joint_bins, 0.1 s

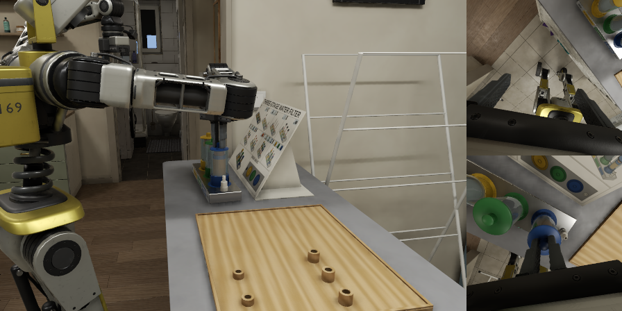R joints 80 36 -76 96 -98 99 49, 466 -149 162, 0 -1 -100, 17 -99 1, 15. L joints 136 49 -101 117 127 -98 68, 320 180 361, 0 0 -100, 0 -100 0, 110. Torso joints 475. Base. Camera -294 -958 414, 69 68 -25, 70 -71 0

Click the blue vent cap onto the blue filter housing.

128 128 128 128 128 128 128 65 128 128 128 128 128 128 128 255 128 128 128 128
